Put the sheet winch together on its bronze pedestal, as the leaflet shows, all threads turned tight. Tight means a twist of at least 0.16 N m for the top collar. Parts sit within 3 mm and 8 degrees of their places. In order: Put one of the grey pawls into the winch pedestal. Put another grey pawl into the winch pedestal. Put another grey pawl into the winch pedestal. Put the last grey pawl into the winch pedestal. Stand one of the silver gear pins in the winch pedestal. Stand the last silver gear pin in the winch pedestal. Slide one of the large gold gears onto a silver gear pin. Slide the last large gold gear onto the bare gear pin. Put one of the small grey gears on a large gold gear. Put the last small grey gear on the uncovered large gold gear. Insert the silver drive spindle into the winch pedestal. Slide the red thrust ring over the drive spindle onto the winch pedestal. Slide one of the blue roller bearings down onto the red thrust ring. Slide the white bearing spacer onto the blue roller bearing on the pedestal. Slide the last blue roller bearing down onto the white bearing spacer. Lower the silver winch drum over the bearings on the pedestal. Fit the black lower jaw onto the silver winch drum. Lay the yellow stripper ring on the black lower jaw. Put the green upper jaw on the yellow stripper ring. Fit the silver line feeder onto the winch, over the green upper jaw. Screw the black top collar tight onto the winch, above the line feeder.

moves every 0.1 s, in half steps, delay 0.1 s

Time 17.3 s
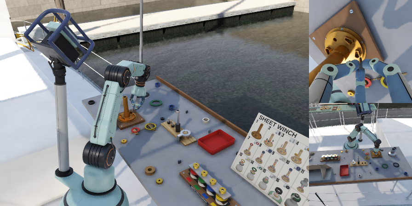C530 R459718620477597490585515450004t500490646i510506646m492504646e447630547

hold
hold
R495512502
R488522503
R485522504
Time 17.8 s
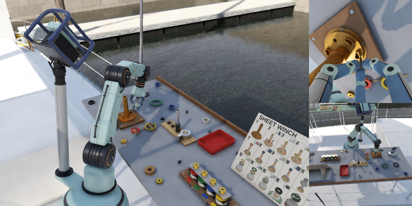C530 R459719620477597491585515450004t500490646i510506646m492504646e447630547

R488516503
R493510501
hold
hold
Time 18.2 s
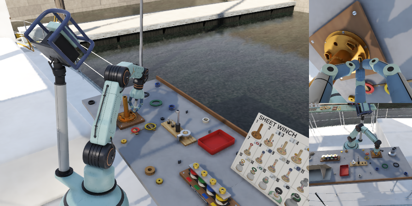C530 R456722620477597490585515450004t500490646i510506646m492504646e447631548

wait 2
R498502495497502501500
R493506490
R495508491500500500500
R497508492
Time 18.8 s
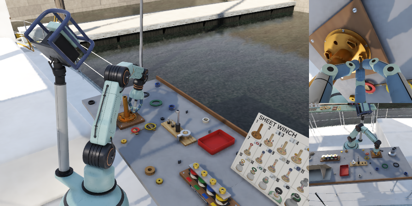C530 R456723619477597490585515449004t500490646i510506646m492504646e446631548

R498508495
R499506497
R501506498
R502504501
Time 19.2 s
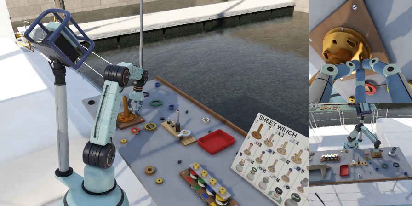C530 R455725618477597490585515449004t500490646i510506646m492504646e446630547

R501504503
R501504503
R499504502
R495504502i493495496m506496497
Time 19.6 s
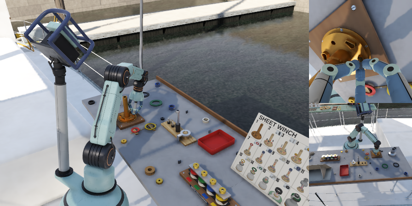C530 R455725618477597490585515449004t500490646i510506646m492504646e447631548

R492506498
R492506494
hold
hold
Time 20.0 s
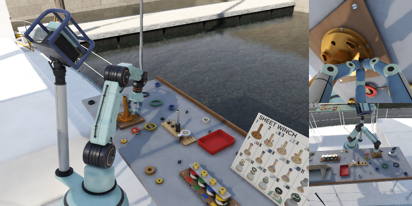C530 R455726618477597490585515449005t500490646i511506646m492505646e446630547

hold
Rt500503499i496497498m503498499
Rt500499500i500499500m500499500
Rt500498500i502501500m498501500
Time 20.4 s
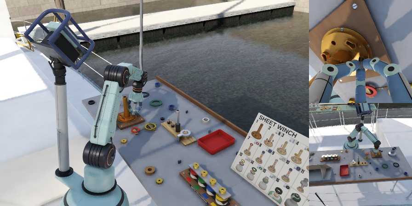C530 R454726618477597490585515449005t500490646i511506647m492505647e446630547

Rt500496500i503502500m496502500
Rt500496500i503502500
Ri503501500m497502500
Rt500498500i502501500
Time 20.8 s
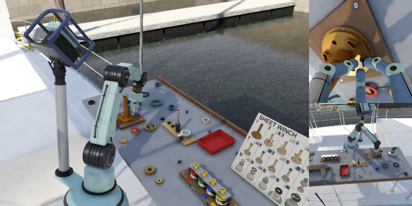C530 R454726618477597490585515449012t500487646i514508647m489507647e446630547

Rt500498500i499499500
R498500499
hold
Rt500498501
Rt500497501
hold
R506490501t500485501i509505500m489506500
R518472500t500482501
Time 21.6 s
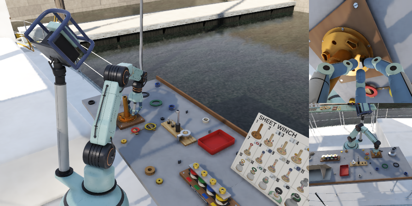C530 R454726618477597490585515449014t500486645i514508647m488507646e446630547

R545464499501502498500t500483501i508505500
R579472493500506496500t500491501
R604486489498510495500t500502500
R618494484499514493500t500506500
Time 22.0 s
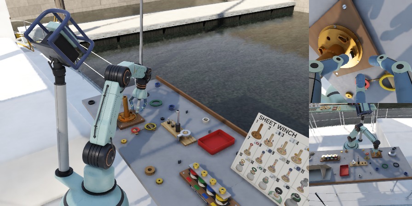C530 R464720617478597491584514447041t500467647i523513647m478513646e449630546

R622498480500516491500
R622500475501516489500
R621502473500516491500
R621500468500516491500
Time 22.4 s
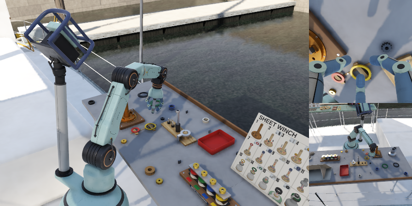C530 R490720613482598492578509438038t500472647i523514647m477513647e457634546

R616500464501514489500
R615500457501514489500
R611502452502516490500
R611506446502516490500
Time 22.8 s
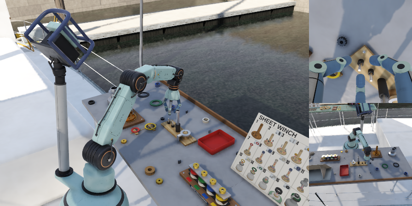C530 R516720604487599494571505430038t500473647i523514647m477513647e467638545

R609512441502516492500
R606514439502516492500
R603518435502516492500
R599522434502514492500
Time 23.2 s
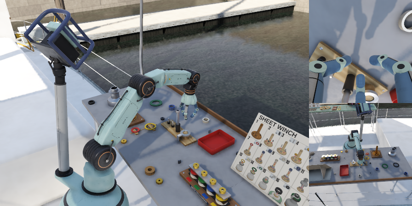C530 R541722591493600497562503421038t500473647i523514647m477513647e477643541

R592522435502514492500
R582520439502514492500
R565518451502510492500
R545514466501506494500
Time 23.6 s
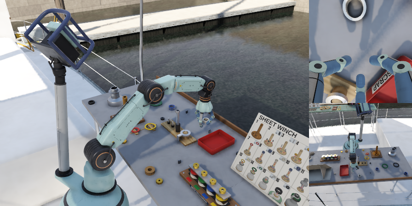C530 R561726577497600499553501415038t500473647i523514647m477513647e487649536

R527508480
R511502492500502500500
hold
hold
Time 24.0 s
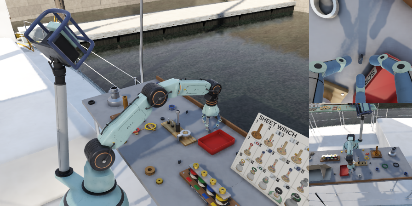C530 R568728572500600500550500413038t500473647i523514647m477513647e490652534

hold
R497504501497516496500t500505500i495497500m504498500
R497508501494532495500
R498510499490540493500t500505500i495497500m504497500
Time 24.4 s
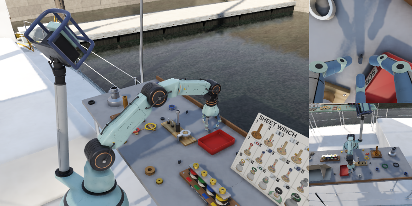C530 R567729572501600499542498409033t500475647i521512647m479513647e490651534

R498514499491540491500t500501499i498499499m501499499
R497522501494528493500t500505499i494497498m505497498
R498526499497514496500t500502500i499499500m502499500
R500520500500506500500t500502499i497498499m503498499
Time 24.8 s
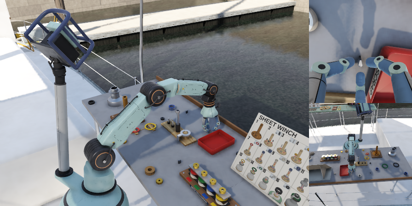C530 R567732572505600493520492402025t500479646i517510646m482510646e489651536

R502506501500502500500t500500501i501500501m500500501
Rt500502499i497498499m502499499
Rt500506498i493496497m506497497
Rt500504501i497498501m503499501
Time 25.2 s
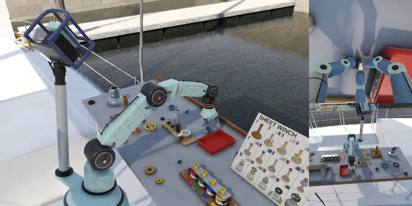C530 R567734572505600492517491402019t500482646i515508646m484509645e489652536

R499500497500504500500i499499502m501500502
R497500496500506500500t500502501i499500502m500500502
R499500497501504503500t500505500i496498500m503498500
Rt500505500i495497500m504497500
